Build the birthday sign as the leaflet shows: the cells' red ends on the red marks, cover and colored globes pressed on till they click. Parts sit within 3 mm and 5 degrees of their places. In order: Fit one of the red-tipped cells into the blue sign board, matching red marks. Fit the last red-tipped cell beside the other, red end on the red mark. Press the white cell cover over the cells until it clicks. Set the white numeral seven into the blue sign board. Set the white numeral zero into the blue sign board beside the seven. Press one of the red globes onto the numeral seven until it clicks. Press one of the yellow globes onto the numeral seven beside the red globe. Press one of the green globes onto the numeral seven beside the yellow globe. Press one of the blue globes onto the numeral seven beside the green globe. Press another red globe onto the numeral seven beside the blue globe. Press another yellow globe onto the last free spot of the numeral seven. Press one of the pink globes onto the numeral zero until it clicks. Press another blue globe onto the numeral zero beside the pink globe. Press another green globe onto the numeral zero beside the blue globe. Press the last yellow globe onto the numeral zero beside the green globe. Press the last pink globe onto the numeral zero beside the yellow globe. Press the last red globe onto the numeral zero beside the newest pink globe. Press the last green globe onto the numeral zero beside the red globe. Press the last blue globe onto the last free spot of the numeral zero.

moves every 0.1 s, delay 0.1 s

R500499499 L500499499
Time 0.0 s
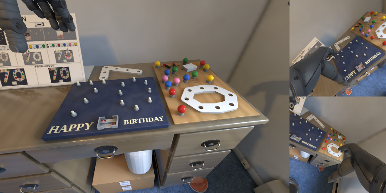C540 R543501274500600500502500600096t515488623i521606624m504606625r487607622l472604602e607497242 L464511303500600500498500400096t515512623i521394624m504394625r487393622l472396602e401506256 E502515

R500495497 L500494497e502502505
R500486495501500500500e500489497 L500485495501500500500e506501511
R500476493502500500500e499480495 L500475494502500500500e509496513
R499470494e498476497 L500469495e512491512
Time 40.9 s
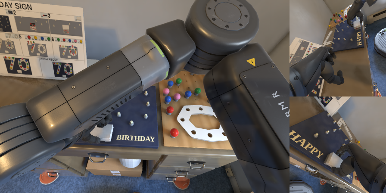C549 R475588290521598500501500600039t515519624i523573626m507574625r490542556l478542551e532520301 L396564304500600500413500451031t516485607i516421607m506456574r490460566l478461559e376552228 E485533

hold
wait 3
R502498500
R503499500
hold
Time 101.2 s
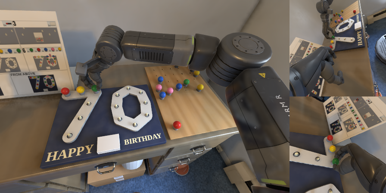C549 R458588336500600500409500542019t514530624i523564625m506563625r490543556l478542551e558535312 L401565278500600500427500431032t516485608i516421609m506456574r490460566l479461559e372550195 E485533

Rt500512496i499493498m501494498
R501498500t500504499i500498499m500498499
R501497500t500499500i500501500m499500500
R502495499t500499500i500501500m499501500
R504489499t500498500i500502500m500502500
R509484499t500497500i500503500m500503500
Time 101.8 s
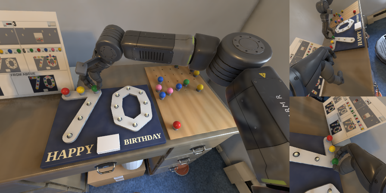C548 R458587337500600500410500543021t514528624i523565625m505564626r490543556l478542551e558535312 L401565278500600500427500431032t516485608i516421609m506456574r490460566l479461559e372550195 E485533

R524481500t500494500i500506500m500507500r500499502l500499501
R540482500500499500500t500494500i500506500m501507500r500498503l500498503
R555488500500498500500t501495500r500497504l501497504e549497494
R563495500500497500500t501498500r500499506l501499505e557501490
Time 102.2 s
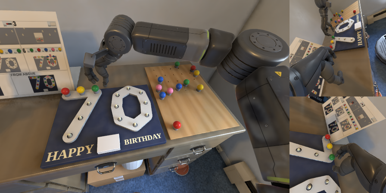C548 R467580337500600500409500542033t514523624i524571625m506571626r490542558l478541553e567532311 L401565278500600500427500431032t516485608i516421609m506456574r490460566l479461559e372550196 E485533

R568499501r500500504e560506486
R568500500499497499500r500500502l500500503e557510483
R568499500499497499500r500500502e555512479
R567500500r500500502l500500502e551512476
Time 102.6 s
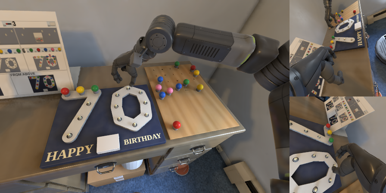C549 R493579337500600501408499539037t515521624i524572625m506573626r490541563l479539558e590534306 L401565278500600500427500431032t516485608i516421609m506456574r490460566l479461559e371550195 E485533

R567501501500498500500r500500502e549512472
R563503500500497500500e542512472
R553509500
R538516500r500500501
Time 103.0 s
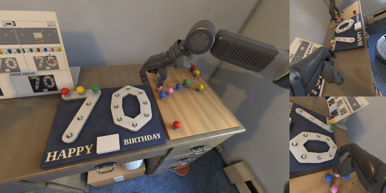C548 R519580338500600501407499536037t515521624i524572625m506573626r490541565l478539560e611539295 L401565278500600500427500431032t516485608i516421609m506456574r490460566l479461559e371550195 E485533

R520519500499499499500
R507516499
R501510499
hold
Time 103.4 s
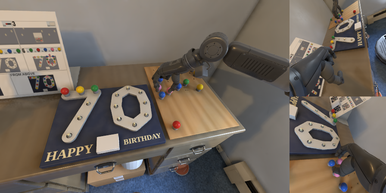C549 R529587338500600500406500535037t515521624i524572625m506573626r490541566l478539560e617543290 L401565278500600500427500431032t516485608i516421609m506456574r490460566l479461559e371550196 E485533

R501500500
hold
hold
R500499499
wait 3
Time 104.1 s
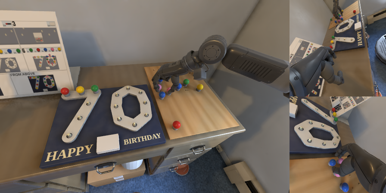C549 R529588338500600500406500535037t515521624i524572625m506573626r490541566l478539560e617544290 L401565278500600500427500431032t516485608i516421609m506456574r490460566l479461559e371550196 E485533

hold
R500499499
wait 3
R500507499t500505500i500496500m500494499
R500513499
R500515499i500496500m500495500
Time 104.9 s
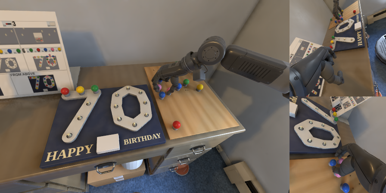C548 R529590338500600500406501535032t515523624i524570625m506570625r490541566l478539560e617544290 L401565278500600500427500431032t516485608i516421609m506456574r490460566l479461559e371550196 E485533

R500511499t500504500i500496500m500496500
R501507499t500504500i500496500m500496500
R501502499t500504500i500496500m500495500
Rt500499500i500496500m500501500
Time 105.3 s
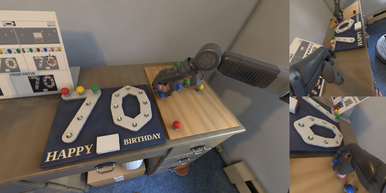C549 R528594338500600500406500535023t515527624i524566625m506565625r490541566l478539560e617546290 L401565278500600500427500431032t516485608i516421609m506456574r490460566l479461559e371550196 E485533

Rt500503499i500499500m500499499
Rt501511497i499498499m500496498r500500498l501500498
Rt501517495i499495498m500493497r500500497
Rt501518495i499493498m499492497r500500497l501500497
